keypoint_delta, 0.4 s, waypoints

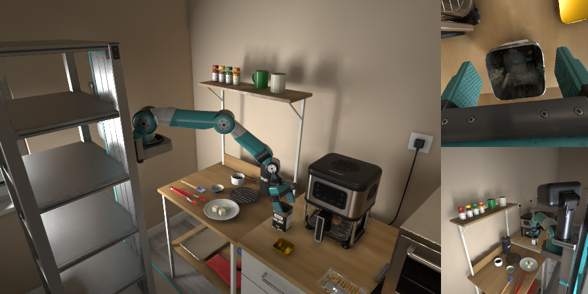R 291 769 1108, 31 90 -31, -71 0 -71, 94. Camera 950, -1 39 92, 100 2 0

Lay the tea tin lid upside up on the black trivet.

R466452466524480480527481476
